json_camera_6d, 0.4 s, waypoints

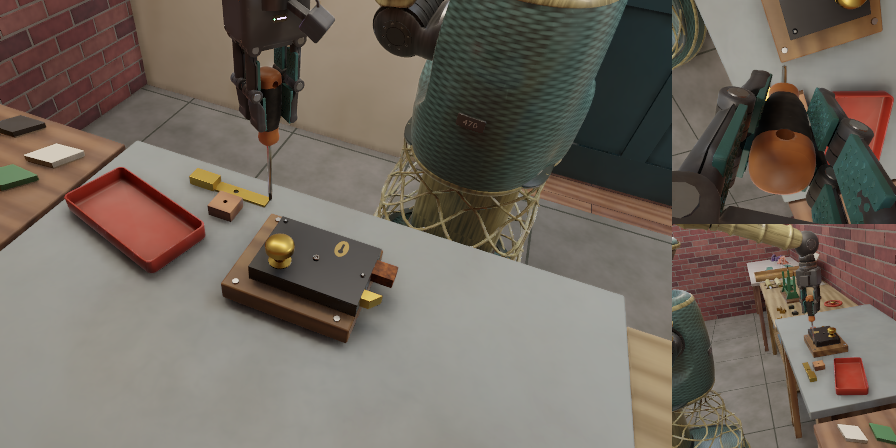R -84 -147 596, -9 70 71, -82 36 -45, 30. Camera 540, 8 -71 -70
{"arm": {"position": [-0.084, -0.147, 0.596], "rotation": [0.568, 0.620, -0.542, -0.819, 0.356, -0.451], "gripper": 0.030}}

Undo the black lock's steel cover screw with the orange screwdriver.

{"arm": {"position": [-0.019, -0.093, 0.535], "rotation": [0.131, 0.704, -0.698, -0.988, 0.037, -0.148], "gripper": 0.001}}
